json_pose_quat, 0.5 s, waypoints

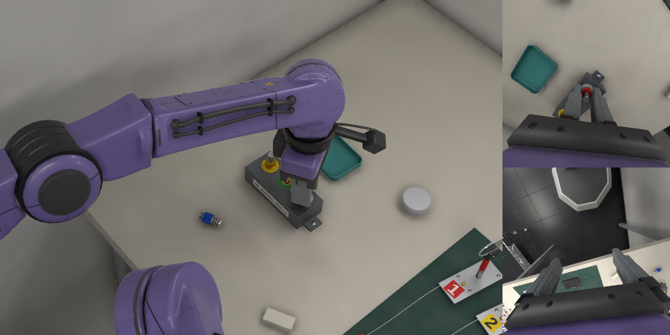R 357 -34 198, 0 0 -100, 0 100 0, 94. L 702 203 52, 5 -1 -100, -80 -60 -4, 22. Camera 220 -324 1021, 36 49 -79, 84 -55 4
{"right": {"position": [0.357, -0.034, 0.198], "rotation": [0.000, 0.000, -1.000, 0.000], "gripper": 0.094}, "left": {"position": [0.702, 0.203, 0.052], "rotation": [0.008, -0.893, 0.449, -0.024], "gripper": 0.022}}

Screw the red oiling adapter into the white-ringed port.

{"left": {"rotation": [0.010, -0.889, 0.457, -0.025], "gripper": 0.011}}
